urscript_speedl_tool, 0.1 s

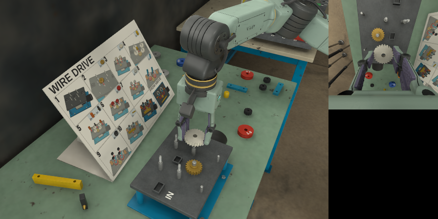R 72 485 485, 0 100 0, -90 0 43, 47. Base. Camera 1467, 0 65 76, 100 0 0

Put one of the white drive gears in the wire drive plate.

speedl(in_tool([0.000, 0.001, 0.032, 0.00, 0.00, 0.00]), a=5)
rq_move(175)
set_base([0.000, 0.000, 0.00])
